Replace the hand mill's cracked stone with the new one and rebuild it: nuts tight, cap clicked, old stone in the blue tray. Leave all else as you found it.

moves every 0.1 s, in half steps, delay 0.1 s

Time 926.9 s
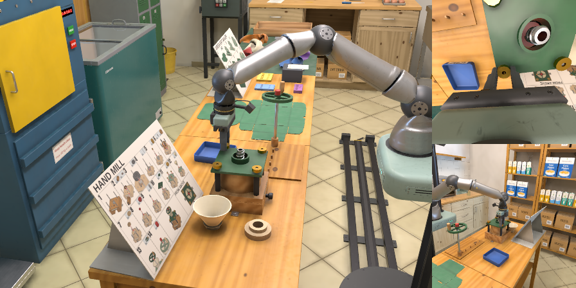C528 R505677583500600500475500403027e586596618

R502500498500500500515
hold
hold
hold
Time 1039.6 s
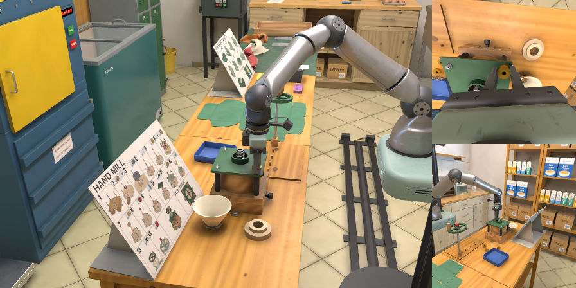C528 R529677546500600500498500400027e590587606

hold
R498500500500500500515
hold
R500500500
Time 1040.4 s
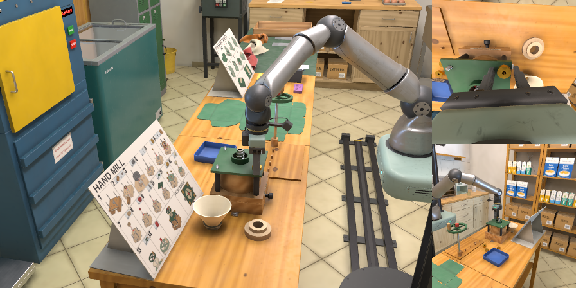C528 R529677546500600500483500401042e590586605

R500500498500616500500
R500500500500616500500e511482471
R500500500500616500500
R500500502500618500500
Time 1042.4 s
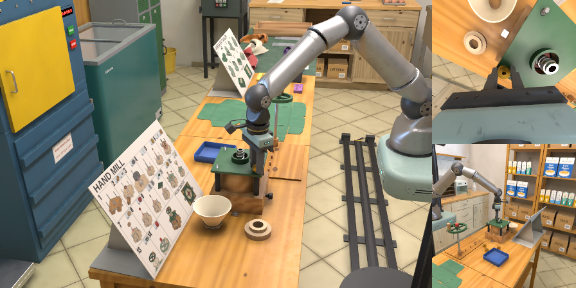C528 R529676546500600500450500587027e599575585

R500500500500396500500
R500500500500396500500
R500500500500396500500
R500500500500396500500
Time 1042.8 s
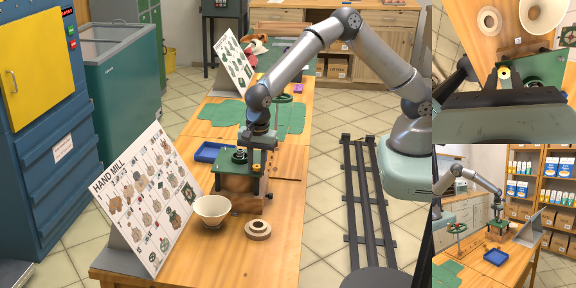C528 R529676546500600500403500524027e597577591

R500500500500396500500
R500500500500396500500
R500500500500396500500
R500500500500398500500e484520535
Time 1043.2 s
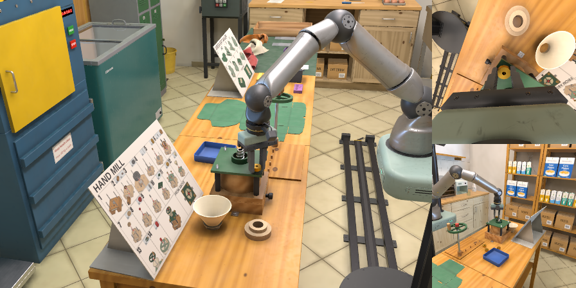C528 R529676546500600500415500447027e594580597

R500500500500398500500
R498498500500420500500
R498490500500462500500
R498484500
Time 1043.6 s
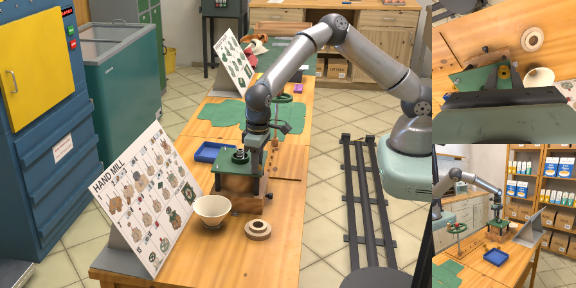C528 R529676546500600500464501407027e591584603

R500484500
R500488500
R500496500500500500500
R500500500
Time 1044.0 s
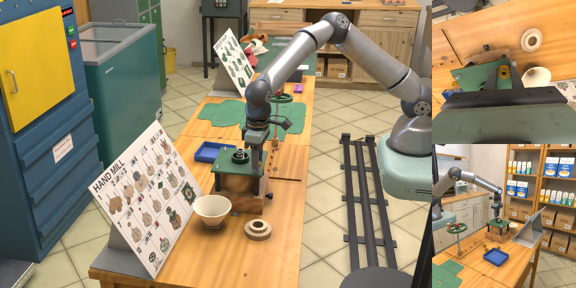C528 R529673546500600500465500406027e592583604

hold
hold
R500480504500504500500
R497460512500510500500
R495454530500526500500
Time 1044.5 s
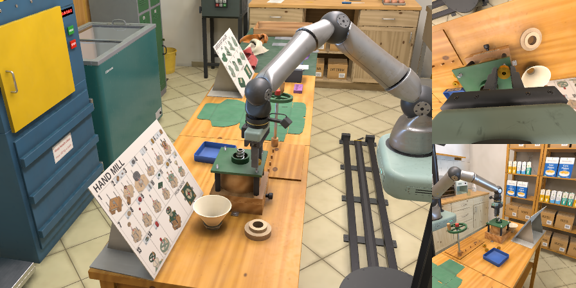C528 R529670547500600500463500407027e593583604

R491462547500542500500
R485476569500560500500
R481490586500574500500
R480504594500582500500
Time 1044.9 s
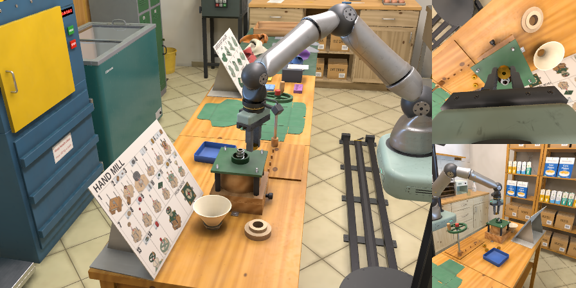C528 R526663559500600500432500427027e597578607

R482514595500584500500
R482526595500582500500
R480536592500580500500
R480546590500578500500
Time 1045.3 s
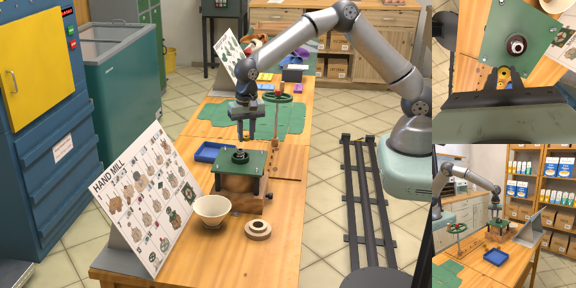C528 R522668580500600500402500482027e600576611

R483552585500574500500
R484562577500566500500
R485572569502560500500e478534522
R488582557502550500500e474540519
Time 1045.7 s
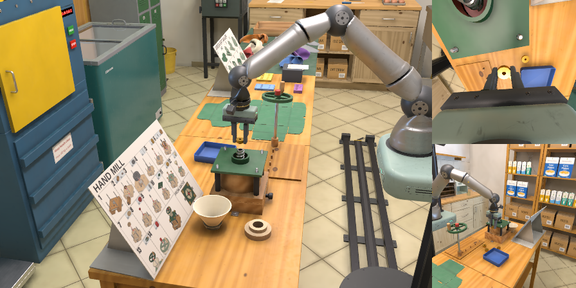C528 R518680598500600500407500536027e598580615

R491588547500540500500
R492592533500530502500
R496592522500520502500
R499580512500510500500
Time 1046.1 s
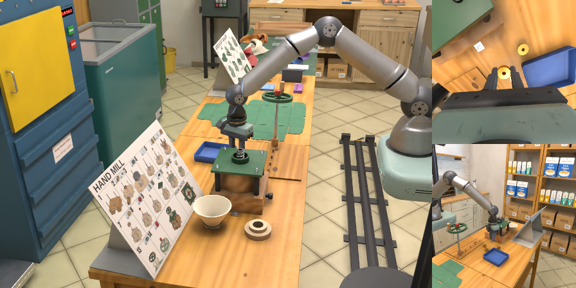C528 R516700608500600500420500561027e591590619

R499566506
R500544500
R500526498
R502510500
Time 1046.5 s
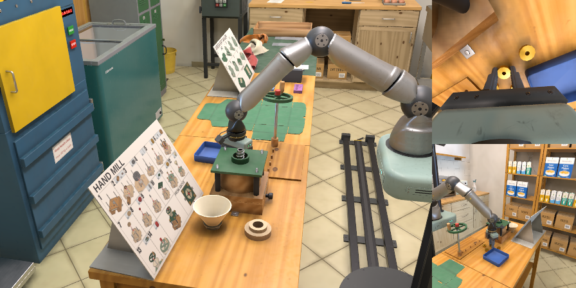C528 R516713608500600500422500563027e586598619

hold
hold
hold
R500500500500500500515
hold
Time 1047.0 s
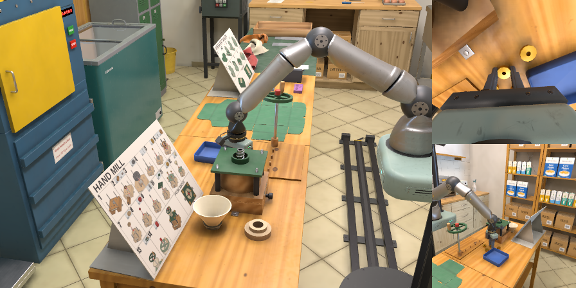C528 R516714609500600500422500563027e586598619

hold
hold
R500490500
R500474500
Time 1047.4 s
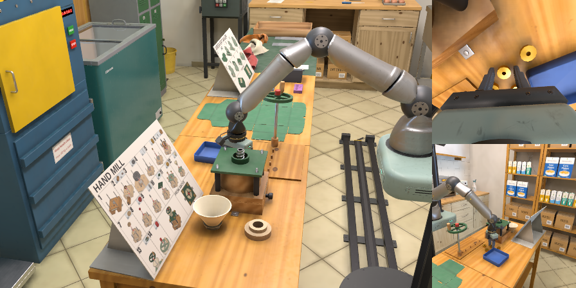C528 R516714609500600500422500563042e586598619

R500450500500502500500
R500428498500504500500
R499412490500506500503
R500406480500512500500
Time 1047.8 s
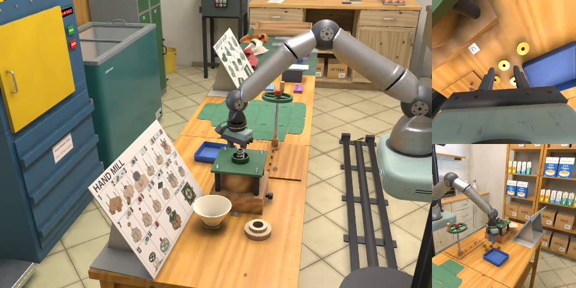C528 R516701608500600500423500564044e589592619

R501406470500520500504
R502410462500528498500
R501416452500536498506
R500422440500544500500
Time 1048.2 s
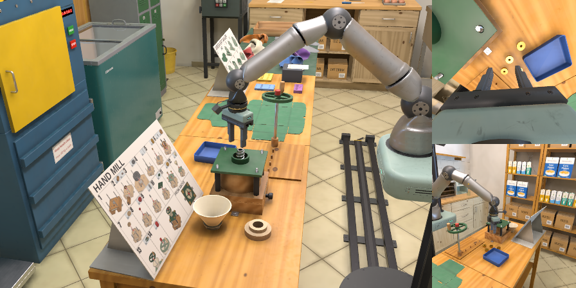C528 R516681601500600500436500577055e596582613

R502430430500550500506
R502438424500556498500
R501446416500560498508
R503454414500562500500
